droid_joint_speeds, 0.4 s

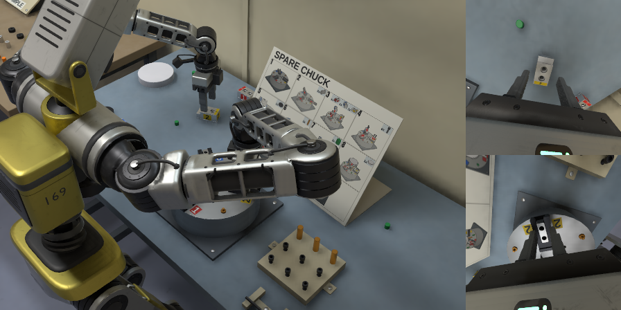R joints 109 52 -118 127 -89 73 -48, 345 -190 111, 0 0 -100, -87 -50 0, 26. L joints 94 26 -114 72 -79 71 -21, 538 163 62, 0 0 -100, 90 44 0, 56. Torso joints 415. Base. Camera -309 -814 1032, 51 53 -68, 71 -70 -1

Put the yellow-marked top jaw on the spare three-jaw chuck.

[0.08, 0.07, 0.05, 0.00, 0.10, 0.08, -0.08, 0.77, -0.14, -0.04, -0.03, -0.07, -0.06, -0.12, 0.01, 0.49, 0.000, 0.000, 0.000, 0.000]
